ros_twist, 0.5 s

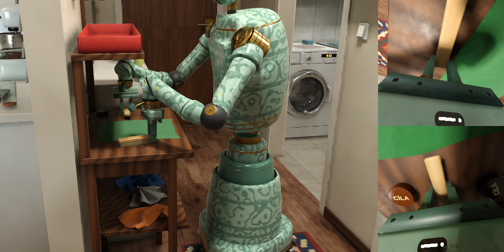R 532 -193 799, 0 1 -100, 100 1 0, 27. L 448 178 800, 1 0 -100, 20 -98 1, 27. Base. Camera 572 1622 1324, -17 -93 -31, -98 18 0

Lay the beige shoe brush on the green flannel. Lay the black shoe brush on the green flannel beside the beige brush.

right_twist: {linear: {x: 0.001, y: 0.000, z: 0.013}, angular: {x: 0.00, y: 0.00, z: 0.00}}
right_gripper: {position: 0.017}
left_twist: {linear: {x: 0.000, y: 0.002, z: 0.015}, angular: {x: 0.00, y: 0.00, z: -0.03}}
left_gripper: {position: 0.017}
cmd_vel: {linear: {x: 0.000, y: 0.000}, angular: {z: 0.000}}
